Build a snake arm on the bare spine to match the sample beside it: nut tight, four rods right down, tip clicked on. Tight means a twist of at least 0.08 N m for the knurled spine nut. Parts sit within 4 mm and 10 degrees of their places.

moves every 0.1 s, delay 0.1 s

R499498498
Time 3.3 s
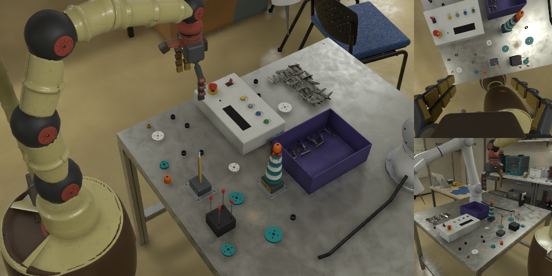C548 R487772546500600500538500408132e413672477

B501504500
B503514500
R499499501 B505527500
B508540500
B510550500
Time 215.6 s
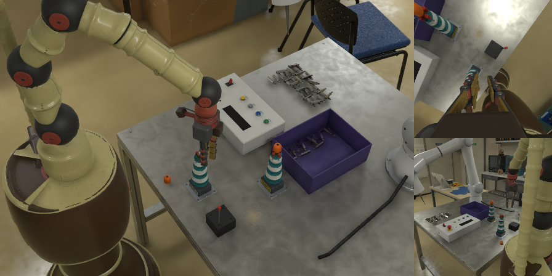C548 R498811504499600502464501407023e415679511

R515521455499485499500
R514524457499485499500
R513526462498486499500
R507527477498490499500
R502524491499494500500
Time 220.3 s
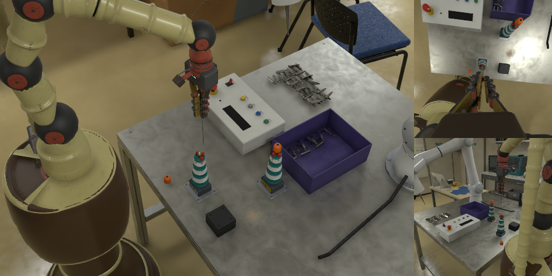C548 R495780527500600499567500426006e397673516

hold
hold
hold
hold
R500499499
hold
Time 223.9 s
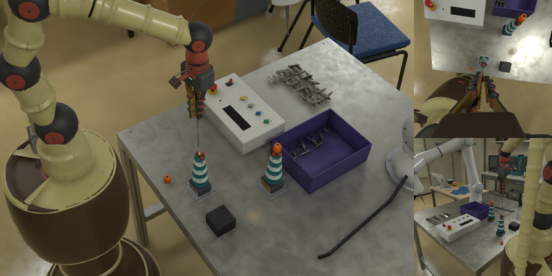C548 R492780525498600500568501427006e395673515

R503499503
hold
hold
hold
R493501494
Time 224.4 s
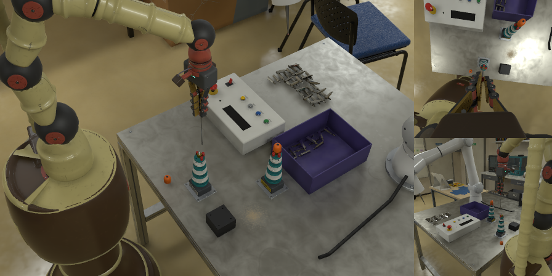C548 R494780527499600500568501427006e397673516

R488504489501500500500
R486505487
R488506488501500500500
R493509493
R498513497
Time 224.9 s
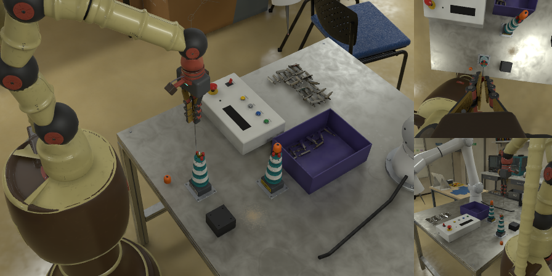C548 R489783522500600502568502427006e392673515

R500515499
R500516500
R499512499
R498508499
R498505499
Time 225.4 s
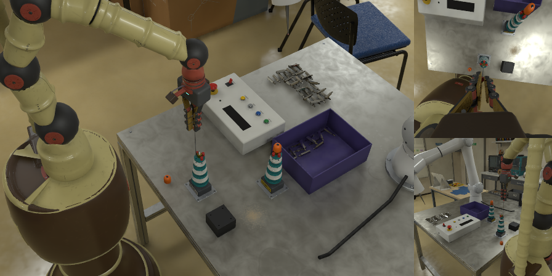C548 R489791522499600502568502427006e396674515

R498505499
R499503499
hold
hold
hold
R499507500
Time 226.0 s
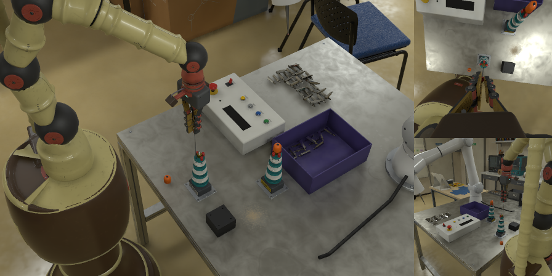C548 R489793522499600502568502427006e397674515

R499516500
R499522499
R500521499
R499521499
R498521499
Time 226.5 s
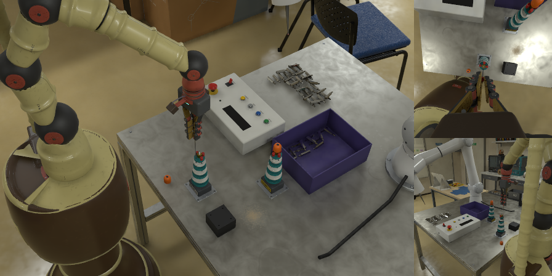C548 R489802522499600502568502427006e401675515

R498521499
R498521499
R499521499
R499521499
R499518499
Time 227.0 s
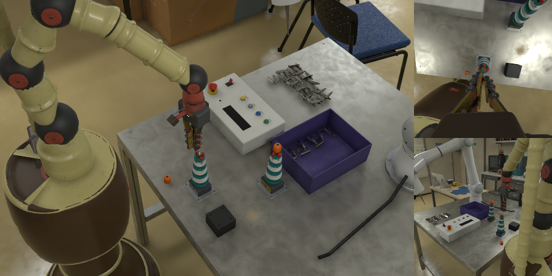C548 R488814522499600502568502427006e408678516

R499514499500500500517
R498510499
R498508500
R498504500
hold
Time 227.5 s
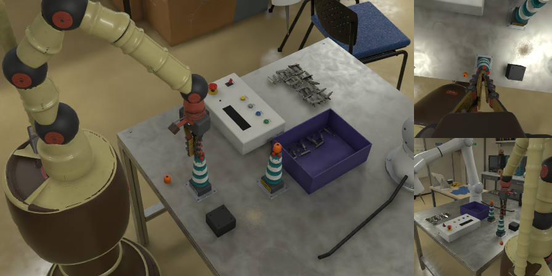C548 R489822522499600502568502427007e413680516

R500498499
hold
hold
hold
hold
R498485500
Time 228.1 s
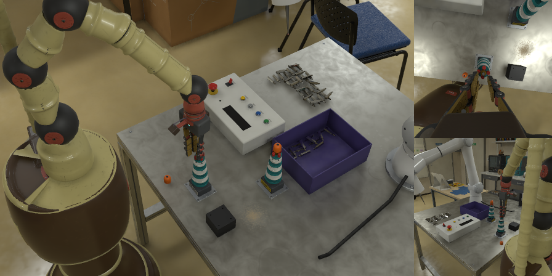C548 R488822522499600502568502427023e413680516

R497471500
R492465502500502500500
R484473505500505500519
R480500507500508500500
R478529508500509500500
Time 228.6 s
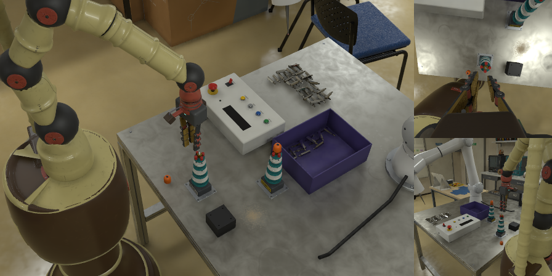C548 R485810523500600502565501424023e403677516

R478545509500508501500
R478546508500508500500
R477545508500508500500
R475544507500509500500
R476544508500509500500
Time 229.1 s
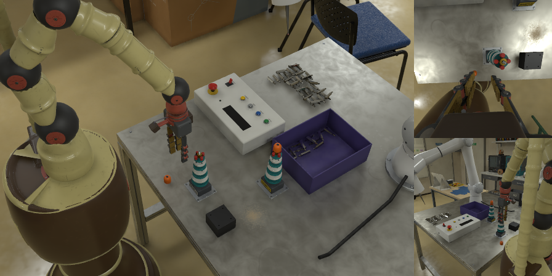C548 R474831528499600501553501415042e409681518

R477545508500508500500
R480545507500507499500
R483543505500506499500
R489535503501504500500
R495525501
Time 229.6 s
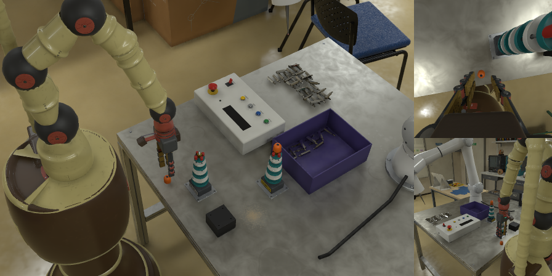C548 R463856532499600499540500408042e423690523

R498512499
R499503499
R500499499500500499500
hold
hold
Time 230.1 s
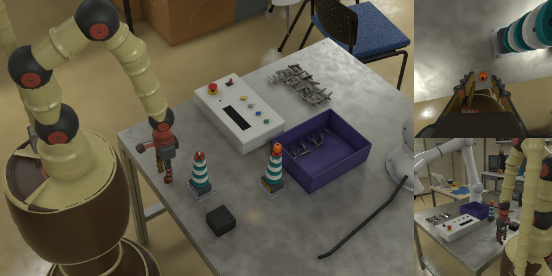C548 R462863532499600500539500408042e429695524

hold
hold
R500498499
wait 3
R499503499
R499508500
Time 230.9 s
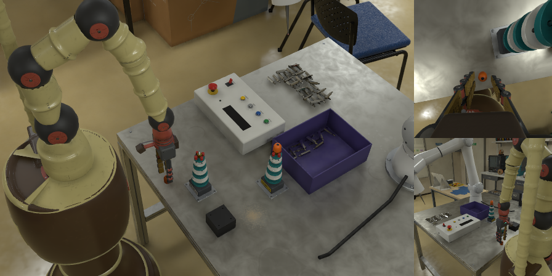C548 R462863532500600500539500408042e429694524

R499510500
R499510499500500500473
R499509499
R499507499
R499504499
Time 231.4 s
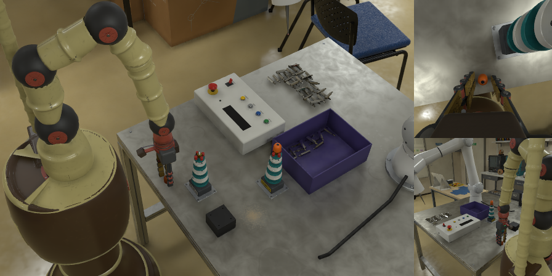C548 R462869532499600500539500408040e433698525

hold
hold
hold
hold
hold
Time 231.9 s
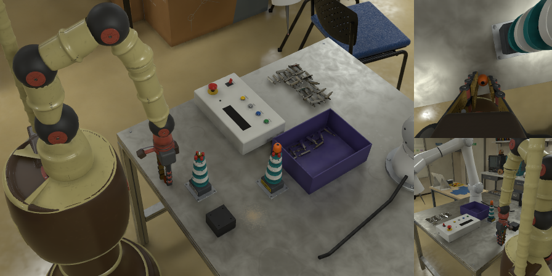C548 R462870532500600500539500408024e434699526

R500482499
R500464499
R501450499
R503445498
R507443497
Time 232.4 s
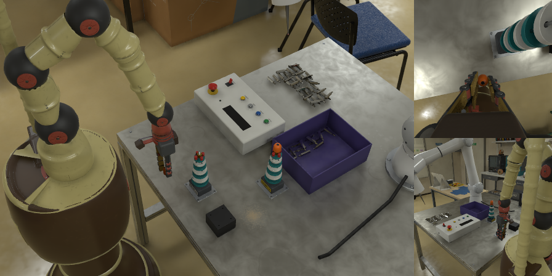C548 R462854532501600500539500408024e423691523

R511444496
R517446495
R523449493
R532456490
R540463488
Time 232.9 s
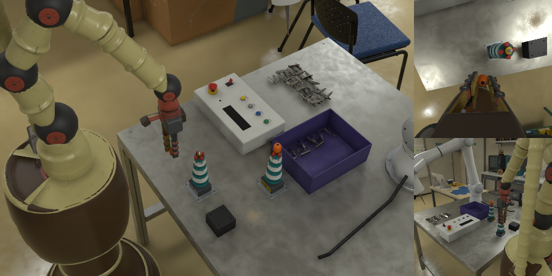C548 R471826530500600501539500408024e404679518

R544470487
R542475487
R529485490
R515494494
R504501497
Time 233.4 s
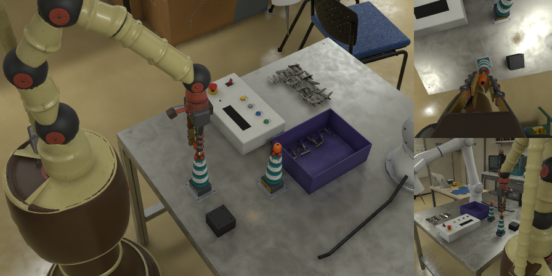C548 R491815524499600500539501408024e410678517

R500505499
hold
hold
hold
hold
hold
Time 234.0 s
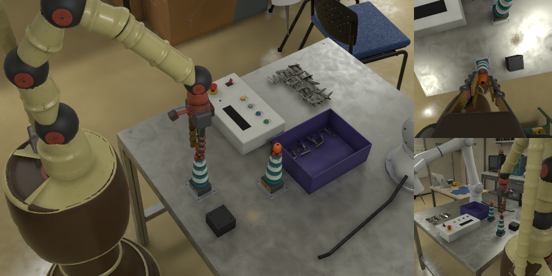C548 R492816524500600500539500408024e412679517

hold
hold
R498499500
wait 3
R499501499
R499503499
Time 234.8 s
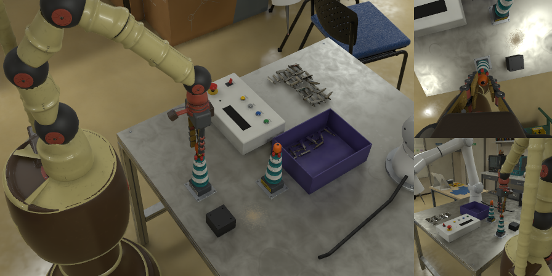C548 R491817524500600500539500408024e412679517

R499504499
R499504499
R499504499
R499504499
hold
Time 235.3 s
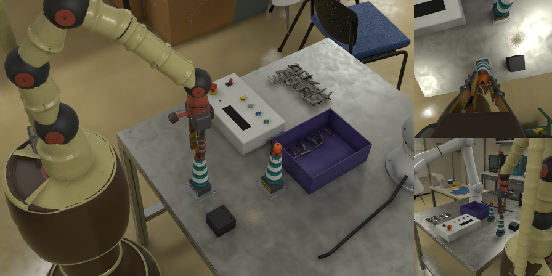C548 R492819524500600500539500408024e414679517

hold
hold
R499503499
R499505499
R499507499
R499508499
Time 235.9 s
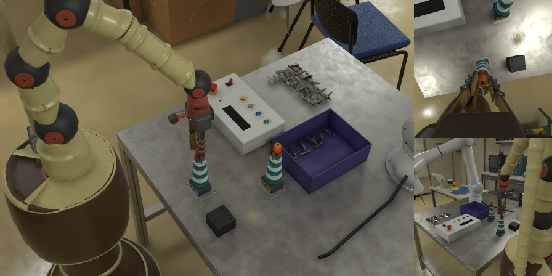C548 R492820524500600500539500408024e415680517

hold
hold
hold
R499500499
R499498499
R499497499
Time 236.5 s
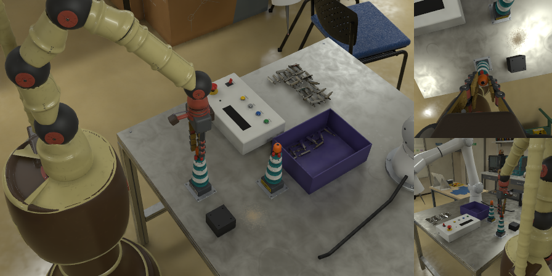C548 R492821524499600500539500408024e416680517

hold
hold
R499498499500500500514
R499499499
hold
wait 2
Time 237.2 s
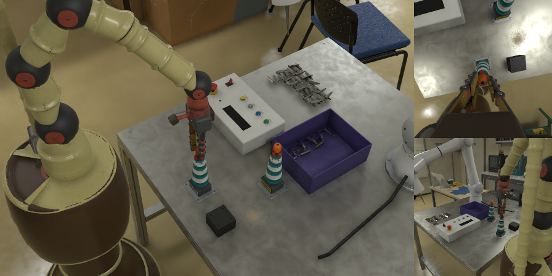C548 R492821524499600500539500408025e415680517

hold
hold
hold
R499486500500500500512
R499473500
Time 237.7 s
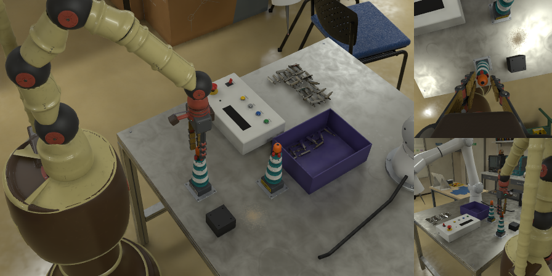C548 R491821524499600500539500408039e415680517

R499463499
R498461499
R499463500
R499469500
R500481499
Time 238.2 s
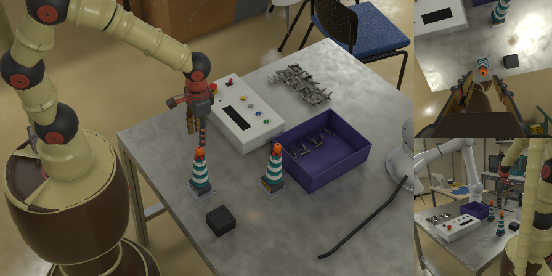C548 R491803524500600500539500408050e405676516

hold
hold
hold
hold
hold
